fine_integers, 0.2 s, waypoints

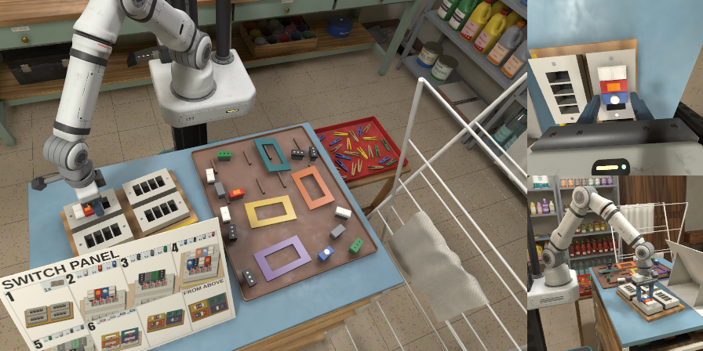R 462 -368 916, -1 0 -100, -98 -19 1, 55. Base. Camera 1052 -190 1779, -51 28 -81, 35 93 10
46151,-36782,91640,24162,-20024,-137,5467,0,0,0

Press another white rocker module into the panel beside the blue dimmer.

46151,-36782,93640,24189,-20063,-31,5467,-22,1,-1
